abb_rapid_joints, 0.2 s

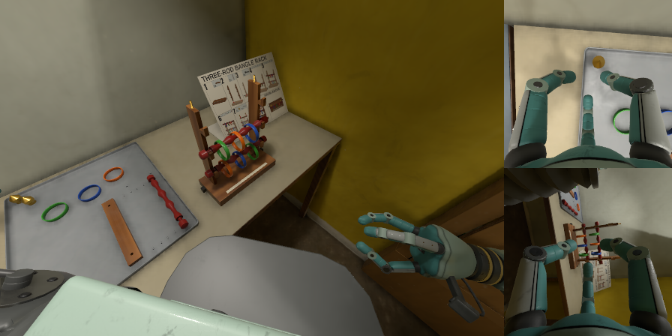R joints 98 91 -127 135 -13 42 91, 296 -184 192, 15 98 -9, 65 -2 76, 42, tips 0 -28 146, 25 14 147, -26 15 147. L joints 34 109 -76 73 -83 38 -43, 222 849 90, 23 41 -88, 97 -6 23, 44, tips 0 30 147, 26 -15 147, -26 -15 146. Torso joints 300. Base. Head 12 48. Camera 110 10 552, 65 14 -75, 21 -98 -1
T_ROB_R: MoveAbsJ [97.6,91.3,-127.4,134.8,-13.2,41.8,91.2], vmax, fine, tool0;
T_ROB_R: g_MoveTo 41.8;
T_ROB_R: Set_thumb [0.0,-28.2,146.2];
T_ROB_R: Set_index [25.4,14.3,146.9];
T_ROB_R: Set_middle [-25.5,14.7,146.6];
T_ROB_L: MoveAbsJ [34.1,109.2,-75.7,72.7,-83.0,38.4,-42.9], vmax, fine, tool0;
T_ROB_L: g_MoveTo 43.6;
T_ROB_L: Set_thumb [0.0,29.8,146.7];
T_ROB_L: Set_index [25.6,-14.9,146.7];
T_ROB_L: Set_middle [-26.0,-14.9,146.5];
Set_torso [299.7];
Set_base [0.0,0.0,0.0];
Set_head [12.0,48.0];

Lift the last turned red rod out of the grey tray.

T_ROB_R: MoveAbsJ [97.6,91.8,-127.3,136.7,-13.7,40.0,92.3], vmax, fine, tool0;
T_ROB_R: Set_thumb [0.0,-27.6,146.2];
T_ROB_R: Set_index [25.3,14.2,146.9];
T_ROB_R: Set_middle [-25.5,14.6,146.6];
T_ROB_L: MoveAbsJ [35.7,108.8,-77.7,71.2,-80.7,38.1,-45.5], vmax, fine, tool0;
T_ROB_L: g_MoveTo 44.1;
T_ROB_L: Set_thumb [0.0,30.0,147.0];
T_ROB_L: Set_index [26.0,-14.6,146.7];
T_ROB_L: Set_middle [-26.3,-15.0,146.6];
Set_base [-27.6,25.5,-1.7];
Set_head [11.9,48.0];
